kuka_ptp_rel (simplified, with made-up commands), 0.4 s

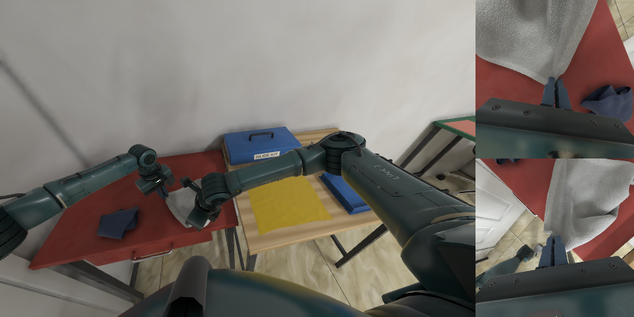R joints 77 19 -102 107 -121 59 39, 400 50 890, 21 34 -92, 83 -55 -2, 4. L joints 68 29 -82 71 72 -79 79, 552 179 858, 4 -1 -100, -61 79 -3, 4. Torso joints 444. Base. Camera 111 -18 1380, 74 -17 -65, -22 -98 0

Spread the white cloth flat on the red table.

R: PTP_REL {A1 5.77, A2 4.94, A3 2.79, A4 5.38, A5 11.97, A6 1.63, A7 -13.59}
R: GRIP(1.7)
L: PTP_REL {A1 2.35, A2 12.48, A3 3.78, A4 21.19, A5 4.26, A6 -5.21, A7 23.72}
L: GRIP(0.0)
